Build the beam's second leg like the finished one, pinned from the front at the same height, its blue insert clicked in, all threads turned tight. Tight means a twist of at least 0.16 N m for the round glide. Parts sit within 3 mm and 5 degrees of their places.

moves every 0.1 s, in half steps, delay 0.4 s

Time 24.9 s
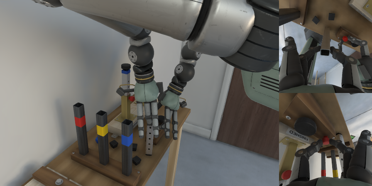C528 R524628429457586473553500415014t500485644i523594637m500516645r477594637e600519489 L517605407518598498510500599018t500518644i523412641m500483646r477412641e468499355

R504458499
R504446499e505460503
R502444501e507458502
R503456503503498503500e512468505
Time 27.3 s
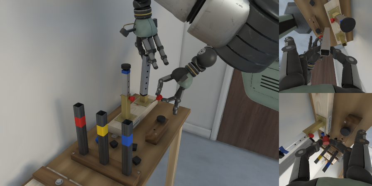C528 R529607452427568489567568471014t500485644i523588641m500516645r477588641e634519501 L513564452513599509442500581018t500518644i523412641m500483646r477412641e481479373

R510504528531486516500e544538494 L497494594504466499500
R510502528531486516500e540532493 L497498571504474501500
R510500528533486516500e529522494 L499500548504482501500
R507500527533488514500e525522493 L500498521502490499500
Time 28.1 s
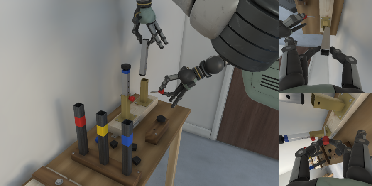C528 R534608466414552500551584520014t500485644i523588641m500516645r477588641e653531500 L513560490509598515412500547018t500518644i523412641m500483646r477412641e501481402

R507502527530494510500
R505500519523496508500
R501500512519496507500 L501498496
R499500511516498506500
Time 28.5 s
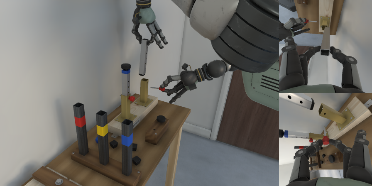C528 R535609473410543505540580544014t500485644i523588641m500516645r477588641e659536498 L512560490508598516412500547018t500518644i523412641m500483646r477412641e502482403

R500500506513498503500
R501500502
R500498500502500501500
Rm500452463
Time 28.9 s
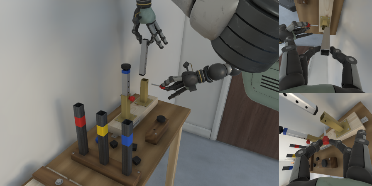C528 R536609477407536508534574558014t500485644i523588641m500516645r477588641e660539497 L513560490508598516412500547018t500518644i523412641m500483646r477412641e502482403

hold
hold
hold
R499498496 L498498494
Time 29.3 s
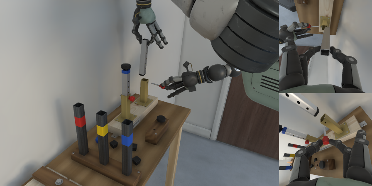C528 R536609479407535510533571562014t500485644i523588641m500516645r477588641e660539497 L513560490508598516412500547018t500518644i523412641m500483646r477412641e502482403

R496498495 L498498492
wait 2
R501498498
hold
L503500495499500498500
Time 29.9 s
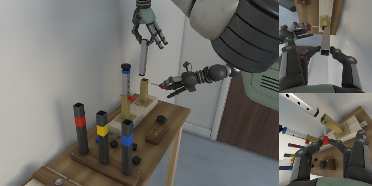C528 R536609478407535510533572562014t500485644i523588641m500516645r477588641e660540497 L512561489508598516412500547018t500518644i523412641m500483646r477412641e501482402

R498498499499500498500 L508512498496500493500
R494500500499502498500 L508522500495500491500
R492500502499502498500 L506524498498500494500
R494500502499502496500 L501520496
R494498500 L500516494
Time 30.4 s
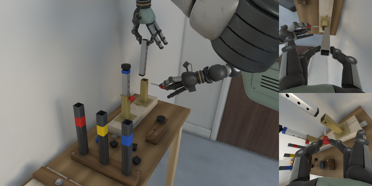C528 R536609478407535510533572562014t500485644i523588641m500516645r477588641e660540497 L512561489509598516412500547018t500518644i523412641m500483646r477412641e501482402

R496498499501502498500 L500520494
R496498501501502498500 L501530496
R494498500 L501540498
R496500499499500498500 L501548496
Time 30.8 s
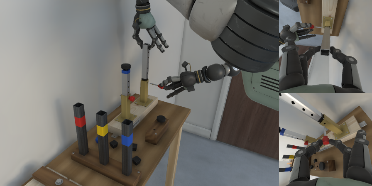C528 R535610479408537511535571561014t500485644i523588641m500516645r477588641e659539498 L514566490513598513412505547018t500518644i523412641m500483646r477412641e501486404

L501554496
L501550496
L501538496
L501516496
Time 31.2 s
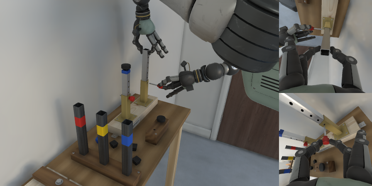C528 R533610480408538512537571560014t500485644i523588641m500516645r477588641e658539498 L514573490513598514412505547018t500518644i523412641m500483646r477412641e500490405

hold
hold
hold
R496498499 L499496496499500498500
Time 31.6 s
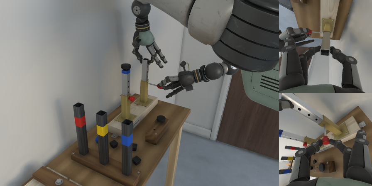C528 R533610480409539511537571560014t500485644i523588641m500516645r477588641e657539498 L514583490513598514412505547018t500518644i523412641m500483646r477412641e498496406

R492498500501500502500 L497496497
R488496501 L499498496498502499500
R488498503
R488498503 L501496498500500500500
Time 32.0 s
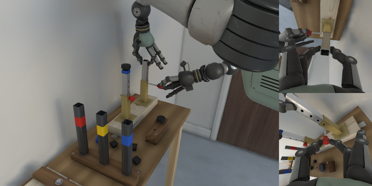C528 R533610480409539511537571560014t500485644i523588641m500516645r477588641e657539498 L514584490513598514412505547018t500518644i523412641m500483646r477412641e498496406

R487498504
R481498505
R477498508
R476498511e472494504
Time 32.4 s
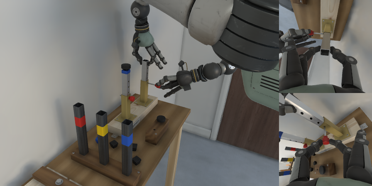C528 R531610481408538512537571560014t500485644i523588641m500516645r477588641e656539498 L514584490514598512412506547018t500518644i523412641m500483646r477412641e499496406

R474498511 Lm500550461
R474498511
R478498510
R487498506
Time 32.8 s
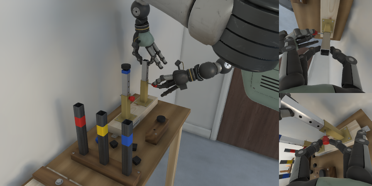C528 R526610483408538511537571560014t500485644i523588641m500516645r477588641e651539499 L514584490514598513412506547018t500518644i523412641m500483646r477412641e499496406

hold
hold
Rt500518492m500471485 L499498496t500482493i500499500m500530485r500499500
Rt500500499i500501500m500499500r500501500 Lt500499500m500501500
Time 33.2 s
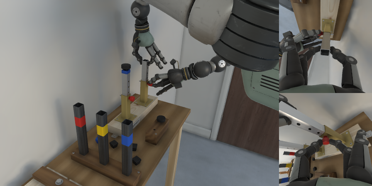C528 R521610486408538511537571560014t500485644i523588641m500516645r477588641e648538499 L514584490514598513412506547018t500518644i523412641m500483646r477412641e499496406

Rt500499500m500500501 Lt500501500m500500501
Rm500501500 Lm500500499
Rt500500499 Lt500500499i500501501m500501499r500501501
Rt500499500i500499501m500500499r500499501 Lt500500499i500502502m500500499r500502502
Rt500495500i500499501m500504499r500499501 Lt500504499i500500501m500496499r500500501
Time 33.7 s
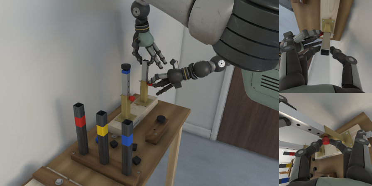C528 R522610486408538511537571560015t500484644i523588641m500517646r477588641e648538499 L514584490514598513412506547020t500519644i523412641m500482646r477412641e499496406

Rt500492501i500507495m500506500r500507495 Lt500509500i500493495m500493499r500493495
Rt500491501i500511492m500506501r500511492 Lt500509501i500489492m500493500r500489492
Rt500495501i500509493m500503501r500509493 Lt500505501i500491493m500496501r500491493
Ri500506496r500506496 Li500495496r500495496
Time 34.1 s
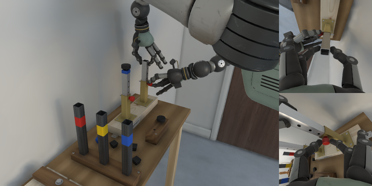C528 R521610486408538511537571560019t500482644i523588640m500519646r477588640e648538499 L514584490514598513412506547024t500521644i523412640m500480647r477412641e499496406

Ri500504497r500504497 Li500495496r500495496
R510498491i500504497r500504497 Li500494495r500494495
R526498482i500506495r500506495
R540494481
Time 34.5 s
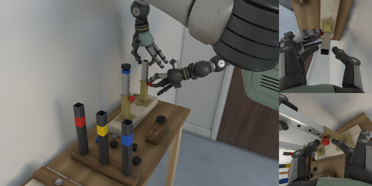C528 R521610486408538511537571560032t500475645i523595636m500524646r477595636e647538499 L514584490514598513412506547037t500528644i523404635m500473646r477404635e499496406

R545488483
R551474496
R557456509i500501499
R552446515
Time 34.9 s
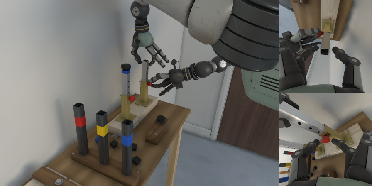C528 R524610485408538512537571560033t500474645i523599632m500524646r477599632e650538499 L514584490514598513412506547038t500528645i523399630m500473647r477399630e499496406

R539450514
R521464509
R507482502
L499488496
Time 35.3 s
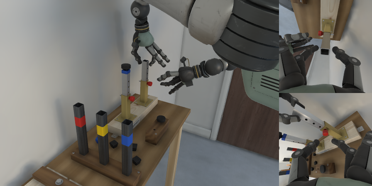C528 R535604484408538512537571560033t500474645i523602630m500524646r477602630e662534498 L514584490514598513412506547038t500528645i523398630m500473647r477398630e499496406

R499500498 L499468496
L502452491500498500500t500502500m500498500
L504448484499494498500
L509456464497484497500
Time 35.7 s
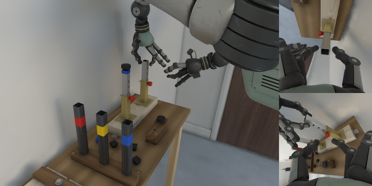C528 R541597487408538512537571560033t500474645i523601630m500524646r477602630e670529497 L514584490514598513412506547038t500528645i523398630m500473647r477398630e499496406

L513468440495472495500
L516482423493466496500e455488450
L518494416492464494500e458482445
L519504412492462494500e457490443
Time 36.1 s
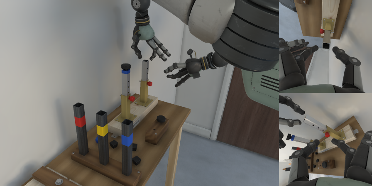C528 R541597487408538511537571560033t500474645i523601630m500524646r477602630e670529497 L514576489514598513411507545040t500529645i523398630m500472647r477398630e498492405

L515516413492462494500e456510448
L512522416492464494500e459520451
Re495494504 L508526415492464494500
L503530414490462494500
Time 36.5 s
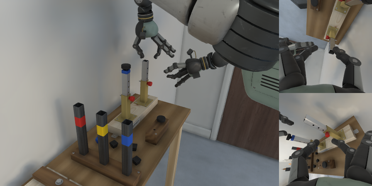C528 R540597487408538511537571560033t500474645i523601630m500524646r477602630e670529497 L517571474514598512403511523041t500530645i523398630m500471647r477398630e489488394

L499530415490462494500
L497532416490462494500
L496532418492462494500
L492532419493462496500
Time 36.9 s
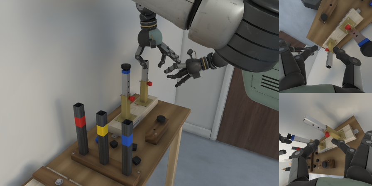C528 R541597487408538511537571560033t500474645i523601630m500524646r477602630e670529497 L520576456515598510401516495041t500530645i523398630m500471647r477398630e480491381

L488536418491462496500
L482538422491464496500
L479540425491464496500e480524435
L471540433491464496500
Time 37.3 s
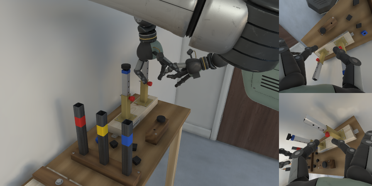C528 R541597487408538511537571560033t500474645i523601630m500524646r477602630e669529497 L519583439516598508408518466041t500530645i523398630m500471647r477398630e472497369

L463544442491464496500
L454550453491464496500
L443552468491462498500
L437554482491462498500
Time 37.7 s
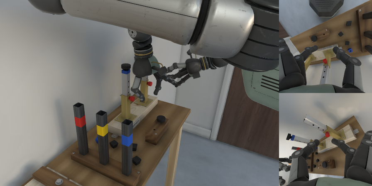C528 R541597487408538511537571560033t500474645i523601630m500524646r477602630e669529497 L515591422517598507422517440041t500530645i523398630m500471647r477398630e468503355

L434554495491462498500
L433550506491464498500
L431548513491464498500e498516517
L431548519492462500500e499516527
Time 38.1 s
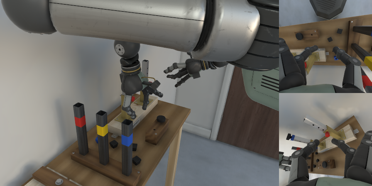C528 R541597487408538511537571560033t500474645i523601630m500524646r477602630e669529497 L505602412518598505441514420041t500530645i523398630m500471647r477398630e466510344

L432544523492462500500e499518535
L432542525492464500500
L433540527492464500500
L442538524494470500500
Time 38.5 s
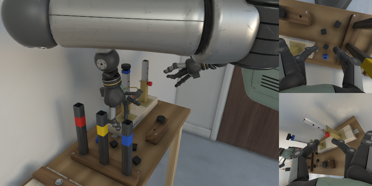C528 R540597487408538512537571560033t500474645i523601630m500524646r477602630e669529497 L490613413519598503466509406041t500530645i523398630m500471647r477398630e465515343

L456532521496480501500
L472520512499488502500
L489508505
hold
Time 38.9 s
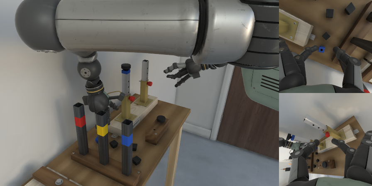C528 R540597487408538512537571560033t500474645i523601630m500524646r477602630e669529497 L475623418519598501494502400041t500530645i523398630m500471647r477398630e466519351

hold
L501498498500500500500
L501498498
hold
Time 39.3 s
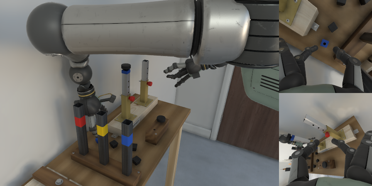C528 R540597487408538512537571560033t500474645i523601630m500524646r477602630e669529497 L468629422519598501504500400041t500530645i523398630m500471647r477398630e467523356

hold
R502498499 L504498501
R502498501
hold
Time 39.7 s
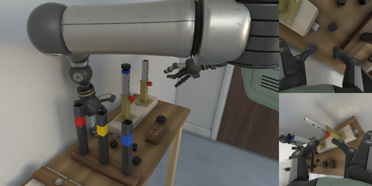C528 R540597487408538512537571560033t500474645i523601630m500524646r477602630e669529497 L468628422519598501504500400041t500530645i523398630m500471647r477398630e467523356

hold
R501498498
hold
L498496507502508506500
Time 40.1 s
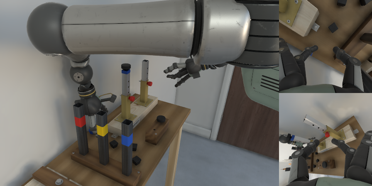C528 R541597487408538512537571560033t500474645i523601630m500524646r477602630e670529497 L469628422519598501504500400041t500530645i523398630m500471647r477398630e467523356

L496496516505514511500
L494494522506518515500
L490494525505522517500
L485494529505526519500
L481496528506528521500e506486528
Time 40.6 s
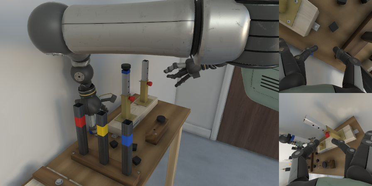C528 R541597487408538512537571560033t500474645i523601630m500524646r477602630e670529497 L468628423516599501501501400041t500530645i523398630m500471647r477398630e467522357

L481496528504528522500
L481496528504528522500
L484500523503522520500
L486500516502518516500
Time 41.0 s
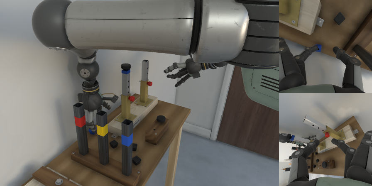C528 R541597487408538512537571560033t500474645i523601630m500524646r477602630e670529497 L465628429504600504483504402041t500530645i523398630m500471647r477398630e468521360

L491502513501514510500
L494502508500510508500
L499502502
hold
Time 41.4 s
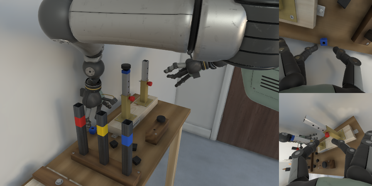C528 R541597487408538512537571560033t500474645i523601630m500524646r477602630e670529497 L461628435490599507465503406041t500530645i523398630m500471647r477398630e469519365

hold
hold
L503514497500498500500m500502499
L506528498t500496499i500501501m500508498r500501501
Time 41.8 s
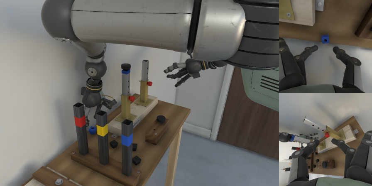C528 R541597487408538512537571560033t500474645i523601630m500524646r477602630e670529497 L460628437486599507459501409041t500530645i523398630m500471647r477398630e469519367

L506534498500498500500t500499500i500500499m500501500r500500499
L504532499t500497499m500505499
L501530498t500500501i500499499m500497501r500499499
L501526498i500496496r500496496
L501514498i500496496r500496496
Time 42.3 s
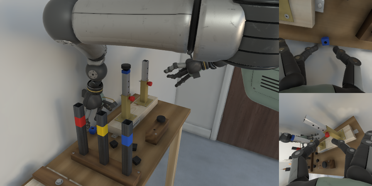C528 R541597487408538512537571560033t500474645i523601630m500524646r477602630e670529497 L460631437486599507460501408039t500530645i523398630m500473646r477398630e470521368

hold
Li500496497r500496496
Lt500498500i500497497m500502500r500497497
Lt500494500m500505500r500497497
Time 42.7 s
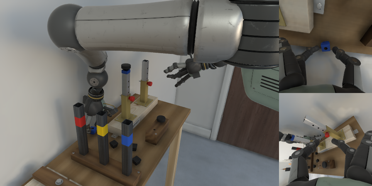C528 R541597487408538512537571560033t500474645i523601630m500524646r477602630e670529497 L460638437486599507461501408037t500529645i523400632m500474646r477400632e471525370

Li500499499
Lt500494500m500505500
Lt500494500m500505500
Lt500494500m500505500
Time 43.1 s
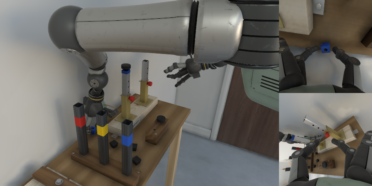C528 R541597487408538512537571560033t500474645i523601630m500524646r477602630e670529497 L461639437486599507461501408038t500529645i523398630m500473647r477400632e471525370

Lt500495500m500505500
Lt500497499i500501501m500505499
Lt500492497i500505504m500514495r500499499
Lt500486494i500506505m500521491r500502502
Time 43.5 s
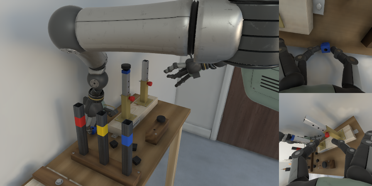C528 R541597487408538512537571560033t500474645i523601630m500524646r477602630e670529497 L461639437486599507460501408026t500522645i523397629m500479647r477401632e471525370

Lt500485494i500506505m500522490r500505504
Lt500484494i500506505m500523490r500506504
Lt500485494i500506505r500506504
Li500507505r500506504
